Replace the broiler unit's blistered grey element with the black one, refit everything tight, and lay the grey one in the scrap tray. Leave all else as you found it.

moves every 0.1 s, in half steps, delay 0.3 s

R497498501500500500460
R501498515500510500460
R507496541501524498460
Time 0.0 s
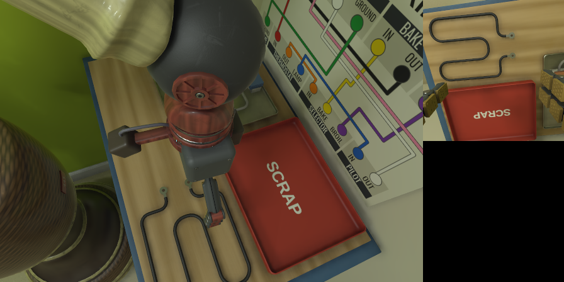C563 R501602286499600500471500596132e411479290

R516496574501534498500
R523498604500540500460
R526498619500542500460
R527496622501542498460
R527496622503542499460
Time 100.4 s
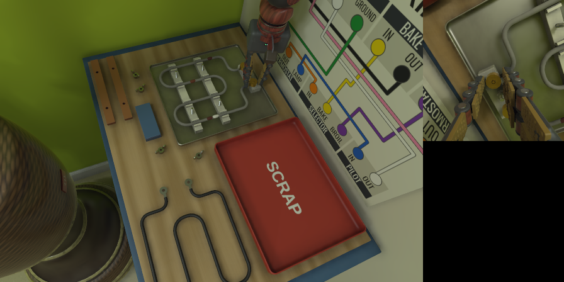C563 R541647376500600500400500503024e458527334

hold
R499496497500456500500
R499496497500412500500
R499496497500394500500
R499496497500392500500
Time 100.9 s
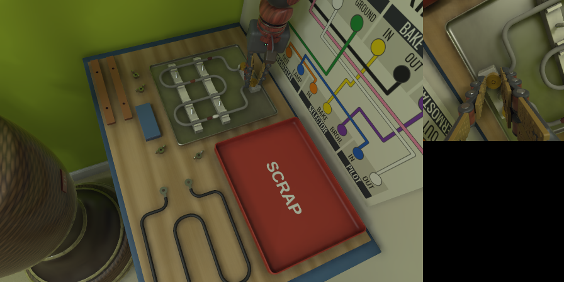C563 R541647376500600500400500503022e458527334

R499496497500392500500
R499496497500392500500
R497496497501394498500
R497496497501400498500
R497496497500432500500
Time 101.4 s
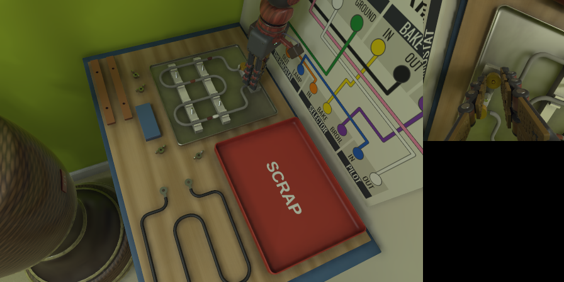C563 R541647376500600500438500422022e458527334

R497496497500466500510
R497496497500488500508
hold
hold
hold
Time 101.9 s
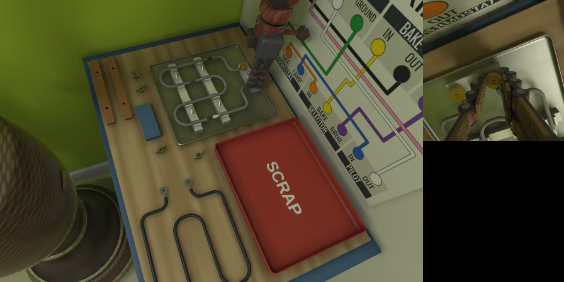C563 R541647376500600500505500400022e458527334

R499496497
R500494500
R498480499
R499468497500508500500
R499470497501544498500
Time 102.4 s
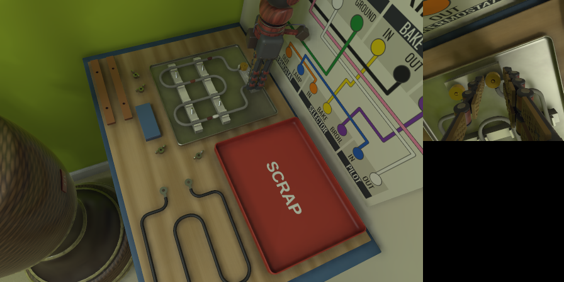C563 R541647375500600500506500400030e458527333

R499488497500584500500
R499502497500604500500
R499510497500608500500
R499516497502606501500
R499518497503606499500
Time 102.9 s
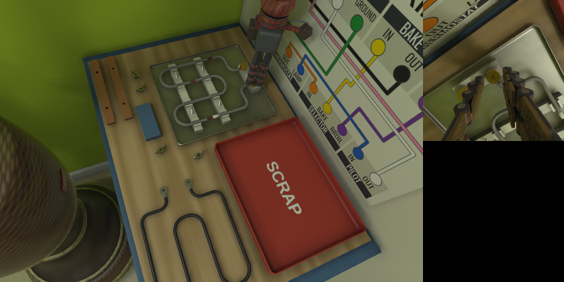C563 R541643376500600500474500403030e457524333

R499510497500608500500
R497500497500602500487
R497496497500568500500
R497498497500532500500
hold
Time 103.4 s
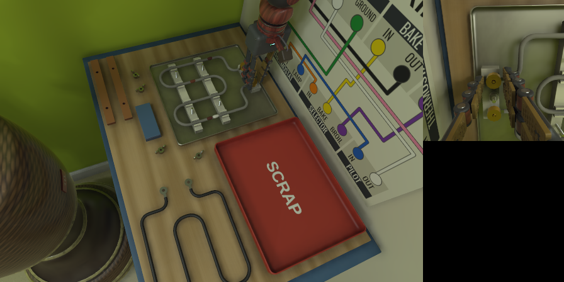C563 R541647376500600500405500470030e458527334

R499496497500502500500
hold
R499496497
hold
R499496497500500500493
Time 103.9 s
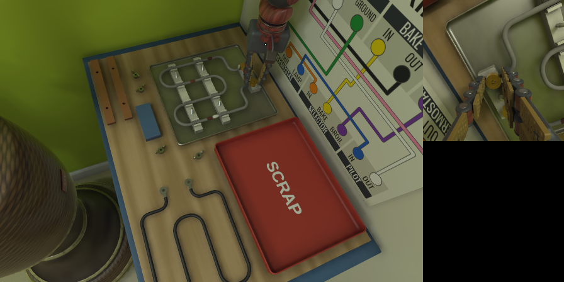C563 R541647376500600500400500502024e458527334

hold
hold
R497496497501456498500
R497496497500412500500
R497496497500396500500
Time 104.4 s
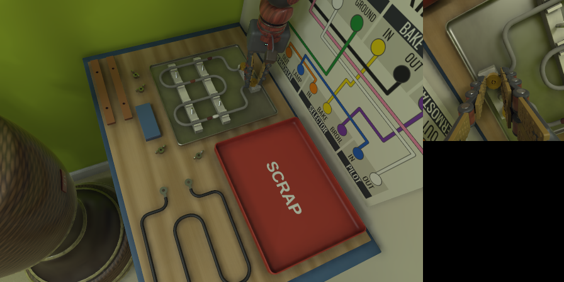C563 R541647376500600500400500502023e458527334

R497496497500394500500
R497496497500392500500
R497496497500392500500
R499496497498392499500
R499496497498400499500
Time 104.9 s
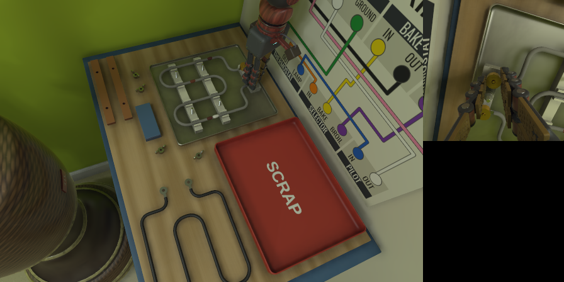C563 R541647376500600500430500429022e457527334

R499496497500432500500
R499496497500466500510
R499496497500488500508
hold
hold
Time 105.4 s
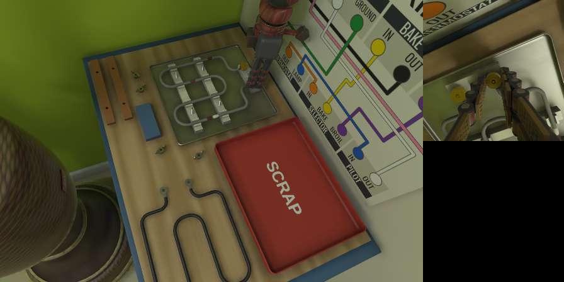C563 R541647376500600500503500400022e458527334

hold
hold
R497494497
R497480497
R499468497500508500500
R498472499500544500500
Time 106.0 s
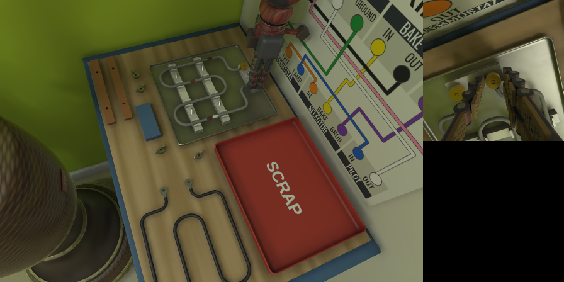C563 R541647376500600500506500400030e458527334

R499488497500584500500
R499502497502604501500
R499508497503608499500
R499514497501608498500
R499516497500606500500
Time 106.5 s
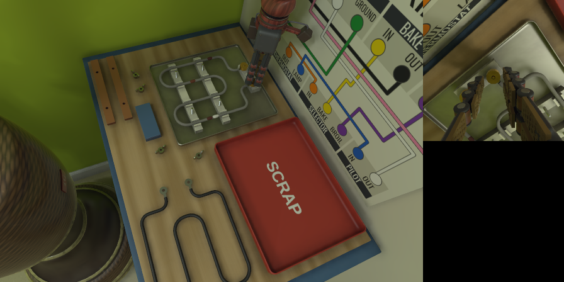C563 R541643376500600500465500406030e457525333

R497512497500606500500
R497504497500600500487
R497496497500568500500
R499496497502534501500
R499496497
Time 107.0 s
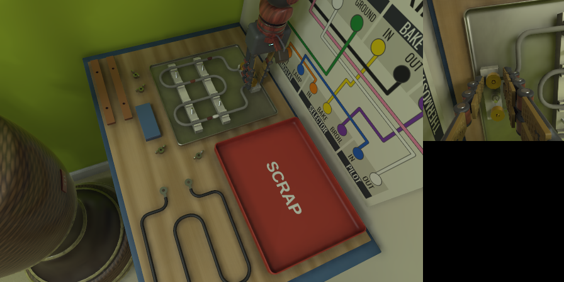C563 R541647376500600500402500479030e457527334

R499496497500502500500
hold
hold
hold
R497496497500500500493
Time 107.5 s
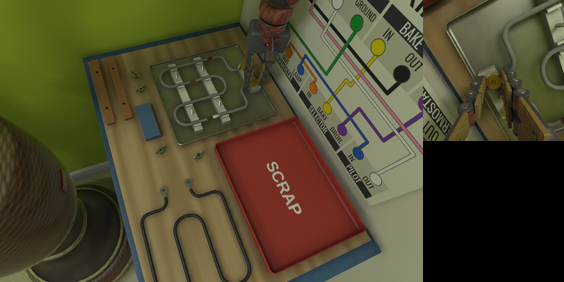C563 R541647376500600500400500503023e458527334

hold
hold
R497496497500456500500
R497496497500412500500
R497496497500394500500
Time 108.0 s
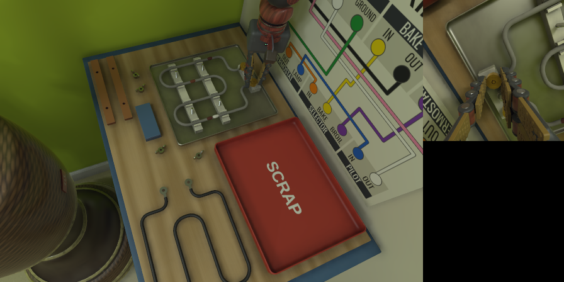C563 R541647376500600500400500503022e458527334

R497496497500392500500
R497496497500392500500
R497496497500394500500
R497496497500394500500
R497496497498398499500
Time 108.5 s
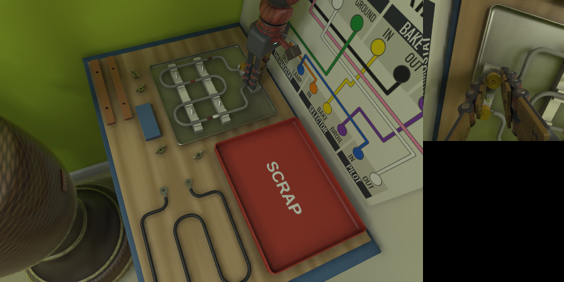C563 R541647376500600500430500428022e458527334

R497496497498430499500
R499496497500468500510
R499496497500490500508
hold
R499496497500500500500
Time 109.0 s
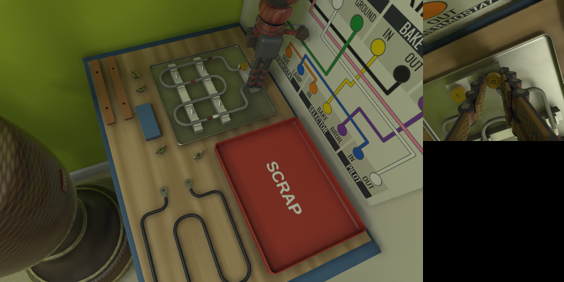C563 R541647376500600500504500400022e457527334

hold
hold
R497494497
R497480497
R499468497500508500500
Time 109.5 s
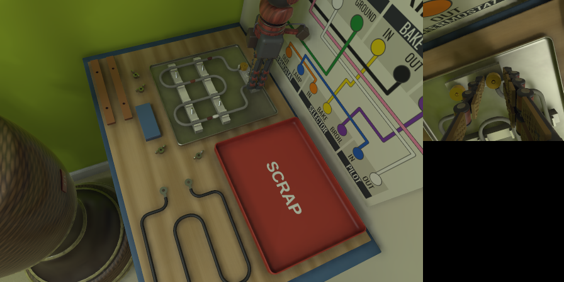C563 R541647376500600500506500400030e458527334

R498472499500544500500
R499488497502584501500
R499502497502604501500
R499508497500606500500
R499516497500606500500
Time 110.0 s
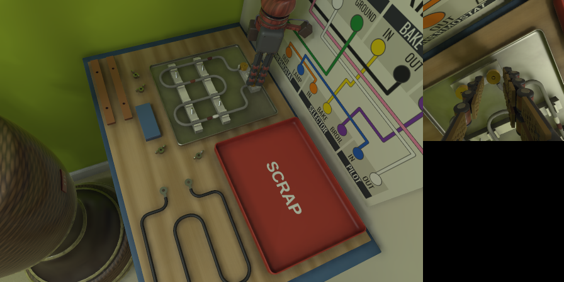C563 R541643376500600500484500401030e457525333

R499518497501608498500
R497512497501608498500
R497500497500600500487
R499494497502568501500
R499496497502532501500
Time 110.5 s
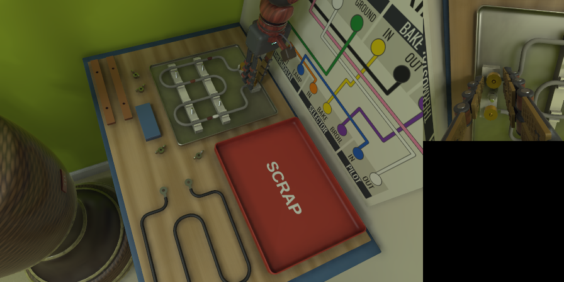C563 R541647376500600500408500461030e457526334

R497498497500512500500
hold
hold
hold
R497496497500500500493
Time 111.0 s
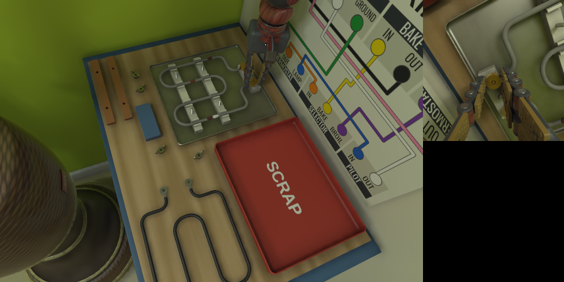C563 R541647376500600500400500503023e458527334

hold
hold
R497496497500454500500
R497496497500410500500
R497496497500394500500
